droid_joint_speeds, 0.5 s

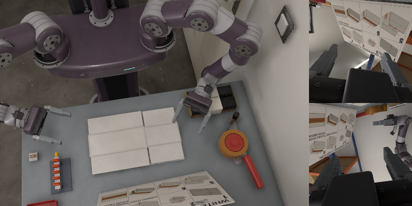R joints 54 68 5 124 -118 -72 166, 298 -194 180, 37 92 -16, -93 38 2, 94. L joints 61 62 41 99 -95 -82 160, 348 251 133, 80 -59 -11, 60 80 -1, 94. Torso joints 791. Base. Camera 722 43 1205, -41 9 -91, 18 98 1

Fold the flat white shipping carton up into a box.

[0.00, 0.00, 0.00, 0.00, 0.00, 0.00, 0.00, 0.00, -0.17, -0.40, 0.04, 0.18, 0.32, 0.32, -0.48, 0.06, 0.000, 0.000, 0.000, 0.000]
